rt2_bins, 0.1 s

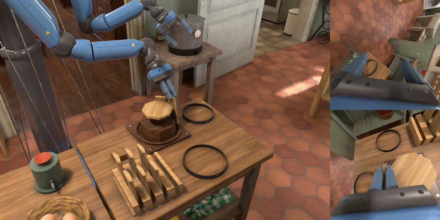R 604 -28 162, 60 -40 -69, -65 -75 -13, 12. L 558 303 282, 70 12 -71, 72 -5 70, 94. Base. Camera 864 -917 743, -25 78 -58, 95 30 -1

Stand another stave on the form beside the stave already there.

0 127 127 125 128 128 128 255 128 128 128 128 128 128 0 128 128 128
